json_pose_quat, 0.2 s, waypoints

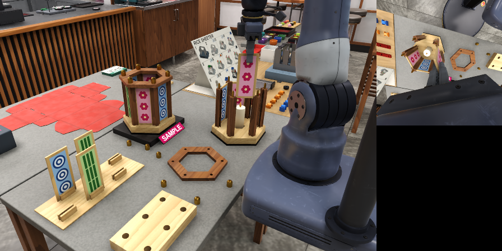R 335 -260 331, -1 0 -100, -51 86 0, 4. Base. Camera -20 666 628, 47 -73 -49, -84 -54 -1
{"arm": {"position": [0.335, -0.260, 0.331], "rotation": [0.005, 0.264, -0.965, 0.001], "gripper": 0.004}, "base": [0.000, 0.000, 0.000]}

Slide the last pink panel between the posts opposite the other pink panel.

{"arm": {"position": [0.335, -0.259, 0.320], "gripper": 0.000}}
